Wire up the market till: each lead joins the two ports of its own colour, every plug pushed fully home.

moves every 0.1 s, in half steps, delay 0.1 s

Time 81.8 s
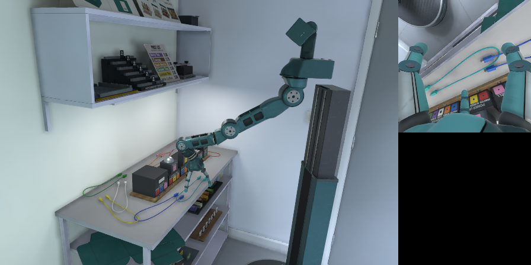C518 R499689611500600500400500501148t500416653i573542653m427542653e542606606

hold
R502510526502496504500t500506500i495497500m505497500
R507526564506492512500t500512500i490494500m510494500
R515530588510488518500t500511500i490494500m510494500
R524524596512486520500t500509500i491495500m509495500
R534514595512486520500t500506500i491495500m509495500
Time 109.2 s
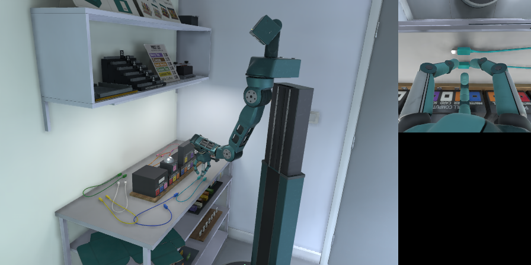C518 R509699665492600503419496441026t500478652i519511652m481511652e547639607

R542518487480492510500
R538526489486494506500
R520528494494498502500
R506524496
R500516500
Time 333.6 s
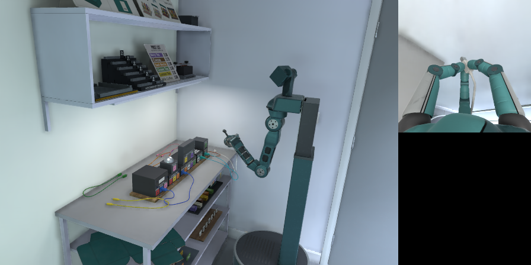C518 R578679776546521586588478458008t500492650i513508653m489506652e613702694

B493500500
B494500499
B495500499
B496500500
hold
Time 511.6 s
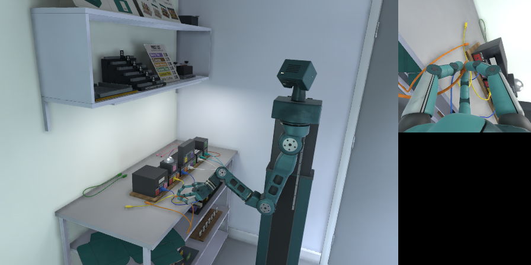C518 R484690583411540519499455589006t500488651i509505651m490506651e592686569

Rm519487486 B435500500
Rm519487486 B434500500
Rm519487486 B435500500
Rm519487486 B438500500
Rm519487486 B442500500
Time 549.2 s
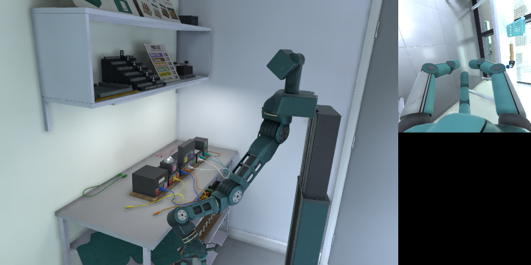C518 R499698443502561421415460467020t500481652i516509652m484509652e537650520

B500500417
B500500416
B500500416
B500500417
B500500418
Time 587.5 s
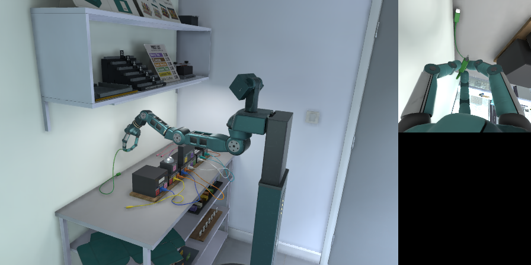C518 R394659662468587463571496430013t500484652i511507652m487508651e478629639

R542444489462506503500i499496498m504493497
R546442487462504503500i497495498m505493497
R552448485462504501500t500510495i496495497m506492496
R556452483462506501500i496494498m506492496
R560456481462506501500i496494498m506492496
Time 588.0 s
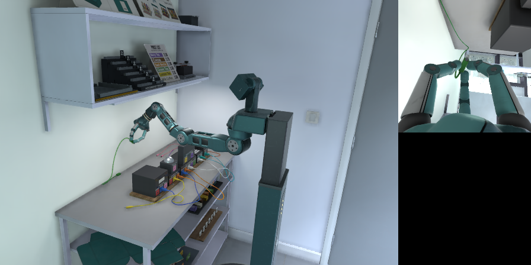C518 R406643657463568437567473431012t500484652i511506651m487507651e484633647

R562458479462504501500i497495498m506492496
R562460479462504501500i497495497m506492495
R562462479462504501500i497495497m506492495
R562462479462504501500i497495498m506492496
R560460479462504501500i497495497m505492496
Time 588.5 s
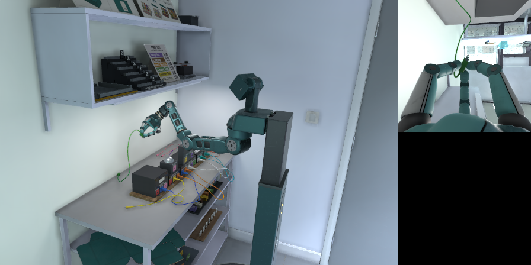C518 R423630651457542420565452441012t500484652i511506651m487507651e492643654

R560458479462504499500i497495497m505492496
R558454479460504499500i497495498m505491496
R554450481460504499500i497495498m505491496
R550446483462504499500i497495498m505491496
R548440483462504499500i498495498m505491496
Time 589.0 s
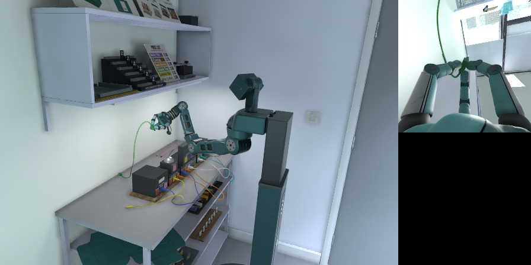C518 R440615645453508412562432460012t500484652i511506651m487507651e502653659

R546434483462504497500i498495498m505491496
R542432485462504493500i498495498m505491496
R538430485462504489500i498494498m505491496
R534426487464504489500i498494498m505491496
R530422488464504489500t500507497i500497500m503494498
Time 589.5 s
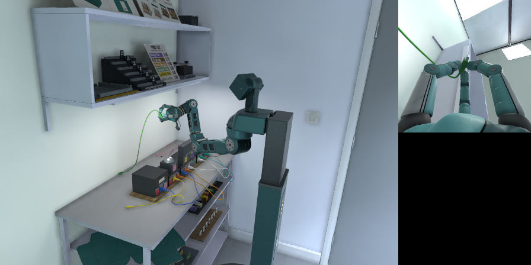C518 R451598641448484416556419481012t500484652i511506651m487507651e506653663

R526418490464504487500i500497500m503494498
R524416490464504485500i500496499m503494498
R518416492464504485500t500509496i499496499m503494498
R512418494466504485500i499496499m503494498
R510416494466502485500t500508496i500496499m503494497
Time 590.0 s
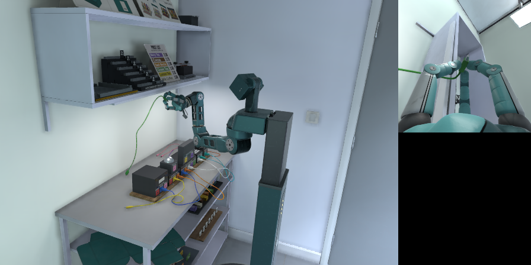C518 R457574639441465427544411508013t500484652i511507652m487508652e508644667

R510414494464504487500i500496499m503494497
R506414496464504487500i500496498m503494497
R504414498466504485500i500496499m503494498
R504414498466504485500i499496499m504494498
R504414496464504485500t500509496i498495499m505493497
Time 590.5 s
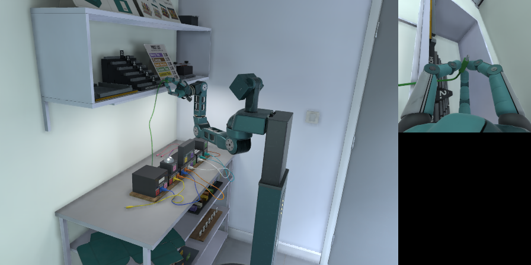C518 R459550638433452443532412535013t500484652i511507651m487508651e508629670

R502414496464504485500t500510496i497494498m506492496
R502414498466504485500i496494497m506492495
R502414498466504487500i497494497m506492495
R502414496464504487500i497494497m506492496
R502414496464504485500i497494497m506492496
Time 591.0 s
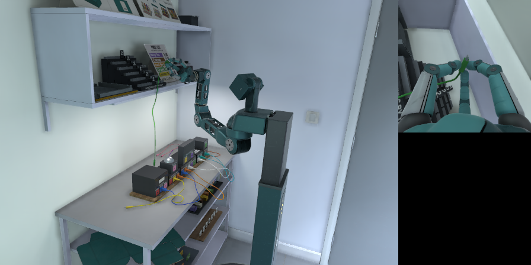C518 R459526638424447463523425562012t500484652i511506651m487507651e508611669

R502414498466504485500i497494498m505492496
R504416498466506485500i498494498m506492496
R504424498468504487500i498494498m506492496
R502456498480502494500i498494498m505492496
Ri498494498m505492496
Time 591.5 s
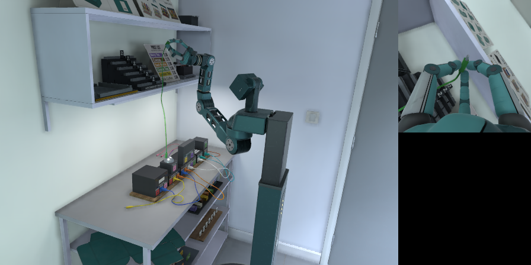C518 R460504638416449481516444581012t500484652i511506651m487507651e510591664

R498500502i498494498m505492496
Ri498494498m505492496
Ri498494498m505492496
Rt499510495i498494498m505492496
Ri498494498m505492496
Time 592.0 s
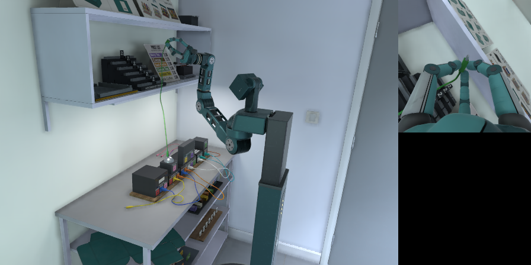C518 R460504638416449482516445582012t500484652i511506651m487507651e510589664

Ri498494498m505492496
Ri498494498m505492496
Ri498494498m505492496
Ri498494498m505492496 B498500500
Ri498494498m505492496 B488500500
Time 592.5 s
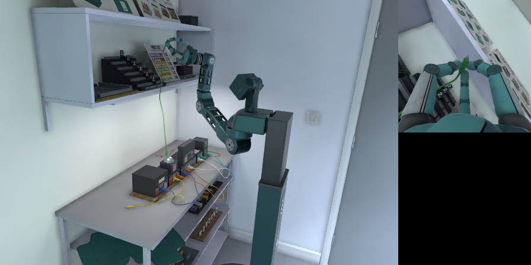C518 R460504638416449482516445582012t500484652i511506652m487507651e510590664

Ri498494498m505492496 B475500500
Ri498494498m505492496 B467500500
Ri498494498m505492496 B470500500
Rt499509496i499495498m504493497 B484500500
Rt500507497i500496499m503495498 B496500503
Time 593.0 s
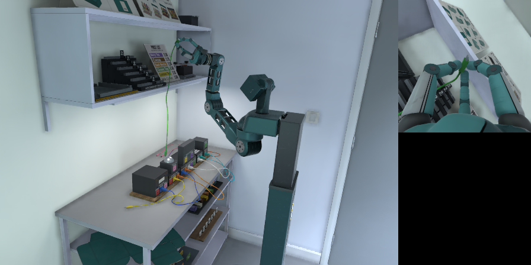C518 R476503631416448482517445582012t500484652i511506652m487507651e523590658

Ri500496499m503495498 B502500508
Ri500496499m503495498 B502500515
Rt500508496i500496499m503495498 B501500522
R514494490i500496499m503494498 B499500529
Ri499496499m503494498 B499500536
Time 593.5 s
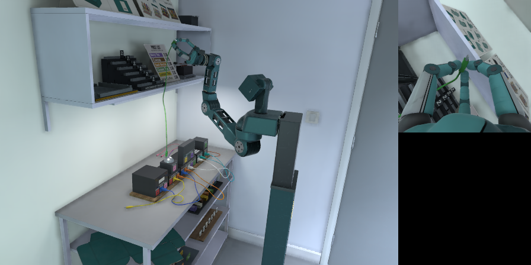C518 R469504627417449478512445583013t500484652i511507652m487508652e519590656

Ri499496499m503494497 B500500542
Ri499496499m503494497 B500500547
R494502500i500496499m503494498 B500500553
Ri500496499m503494498 B500500558
Ri500496499m503494498 B500500562
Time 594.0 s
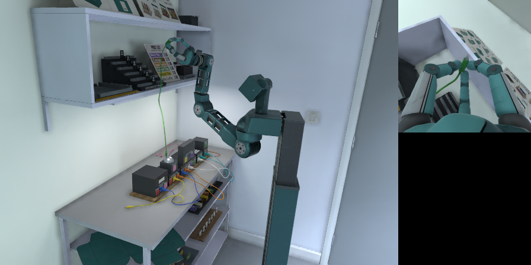C518 R463504606422449464497445583013t500484652i511507652m487508651e508590644

Ri499496499m503494498 B500500566
R498500500i499496499m503494498 B500500571
Ri499496499m503494498 B500500575
Ri500496498m503494497 B500500577
Ri500496498m504494497 B500500579
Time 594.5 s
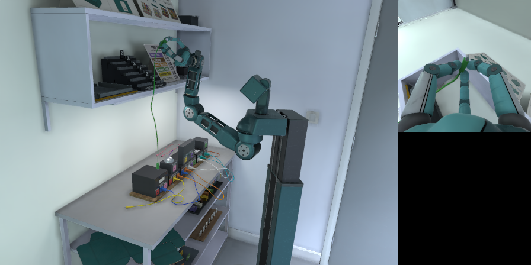C518 R462504573435449444475445580013t500484652i511507652m487508652e495590623

Ri500496499m503494497 B500500581
Ri500496500m503494498 B500500583
Ri500496500m503494498 B500500584
Ri499496499m503494497 B500500583
Ri499496498m504494497 B500500583
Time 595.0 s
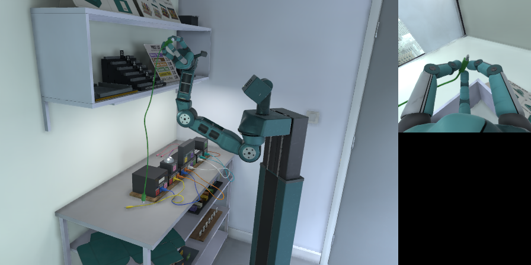C518 R471504536455449427452445568013t500484652i512507652m487508652e487590593

Ri499496499m503494498 B500500582
Ri500496499m503494498 B500500581
Ri500496499m503494497 B500500579
Ri500496499m504494497 B500500576
Ri500496499m503494497 B500500572
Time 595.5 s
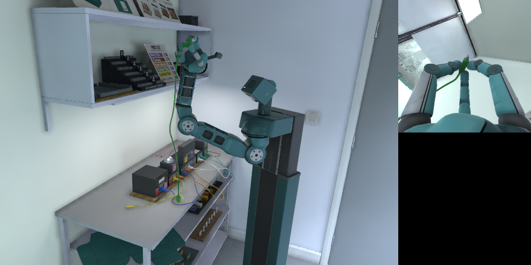C518 R491504504480449416433445550013t500484652i511507651m487508651e489590563

Ri500496499m503494498 B500500568
Ri500496499m503494498 B500500565
Ri499496499m503494498 B500500560
Ri499496499m504494497 B500500555
Ri500496499m504494497 B500500549
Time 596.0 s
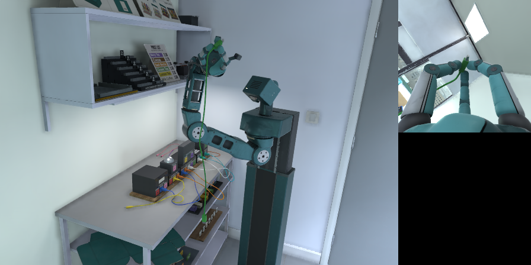C518 R514504483501449414423445532013t500484652i511507651m487508651e497590540

Ri500496499m504494497 B500500543
Ri500496499m503494498 B500500537
R498500502i500496499m503494498 B500500532
Ri500496499m503494498 B500500525
Ri500496499m504494497 B500500518
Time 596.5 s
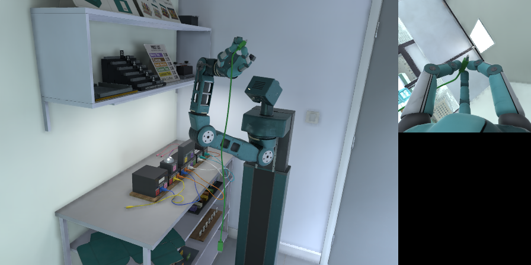C518 R529504474514449415419445520013t500484652i511507651m487508652e505590527

Ri500496499m504494497 B500500511
R498500502i500496499m504494497 B500500505
Ri500496499m503494497 B496500501
Ri500496499m503494497 B488500500
Ri499496499m503494498 B478500499
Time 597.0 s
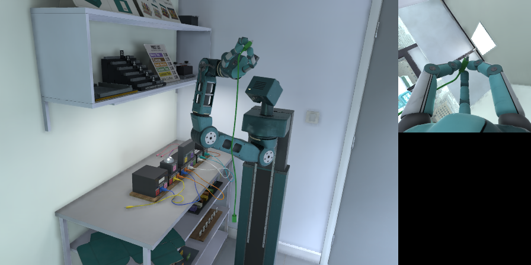C518 R532504473516449415418445518013t500484652i511507651m487508651e507590524

Ri499496499m503494498 B470500499
Ri500496499m503494498 B462500499
Ri500496499m504494497 B454500500
Ri500496499m504494497 B447500499
Ri500496499m504494497 B442500499
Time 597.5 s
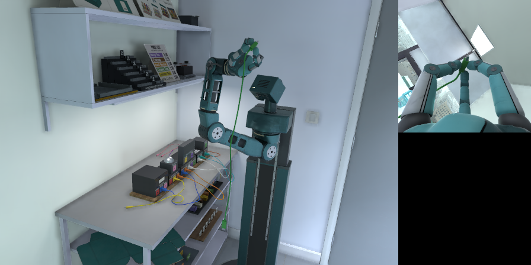C518 R541504492516449416419445518013t500484652i511507651m487508651e515590541

Ri500496499m503494498 B438500499
Ri500496499m503494498 B434500499
R502498502i500496499m503494498 B432500499
Ri500496499m504494497 B432500499
Ri500496499m504494497 B432500500
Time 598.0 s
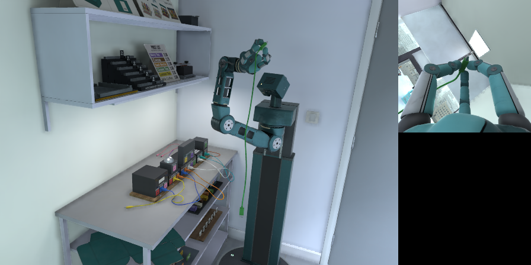C518 R556504525516449416419445518013t500484652i511507651m487508652e529590573

Ri500496499m504494497 B434500500
Ri500496499m504494497 B437500499
Ri500496499m503494498 B441500499
Ri499496499m503494498 B446500499
Ri499496499m503494497 B452500500
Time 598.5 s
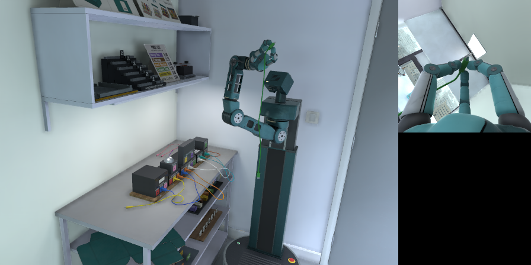C518 R571504557516449416419445518013t500484652i511507651m487508651e544590605

Ri500496499m504494497 B460500500
Ri500496499m504494497 B468500500
Ri500496499m503494498 B476500499
Ri500496499m503494498 B485500499
Ri500496499m503494498
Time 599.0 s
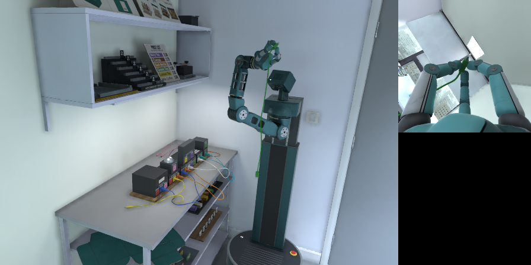C518 R579504574516449416419445518013t500484652i511507651m487508651e553590624

Ri500496499m504494497 B500500494
Ri500496499m504494497 B501500484
Ri500496499m504494497 B500500472
R498498506i500496499m504494497 B500500461
Ri500496499m504494498 B500500451
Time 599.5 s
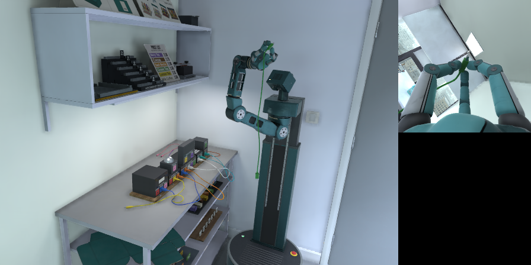C518 R572504577511449415420445523013t500484652i511507651m487507651e551590629

Ri500496499m503494498 B500500442
Ri500496499m504494497 B500500435
R500500500500502500500i500496499m504494497 B500500430
Ri500496499m504494497 B500500426
Ri500496499m503494497 B500500424
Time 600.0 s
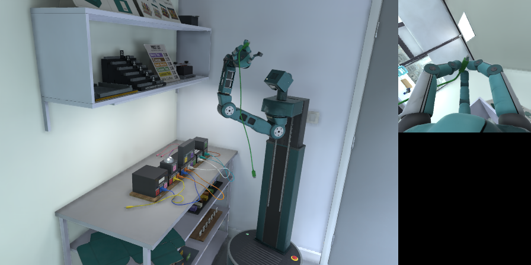C518 R548504594489449415428445542012t500484652i512507651m487507651e541590648

R500500502i500496499m503494497 B500500423
Ri500496499m504494497 B500500425
Ri500496499m504494497 B500500428
Ri500496499m504494498 B500500433
Ri500496499m503494498 B500500440
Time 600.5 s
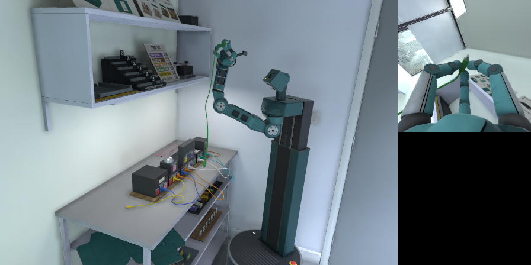C518 R524504624464449422445445562013t500484652i511507651m487508651e534590680

Ri500496499m504494497 B500500448
Ri500496499m504494497 B500500458
R502500496i500496499m504494497 B500500468
Ri500496499m503494497 B500500479
Ri500496499m503494497 B500500491
